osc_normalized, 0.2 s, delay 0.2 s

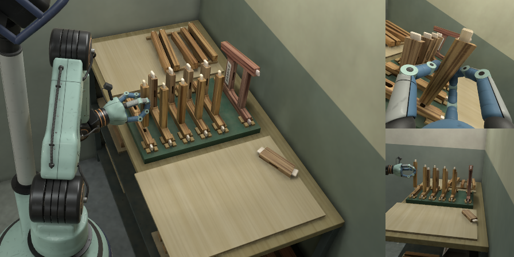R 345 389 210, 98 19 -2, 19 -98 0, 21, tips 0 -28 146, 6 13 140, -6 13 140. Base. Camera -34 -730 1315, 31 62 -72, 92 -39 7

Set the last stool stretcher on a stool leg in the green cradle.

[-0.002, 0.003, -0.043, -0.012, -0.006, -0.021, 0.91, 0.000, 0.000, 0.000, 0.000, 0.000, 0.000, 0.000, 0.000, 0.000, 0.000, 0.000, 0.000]
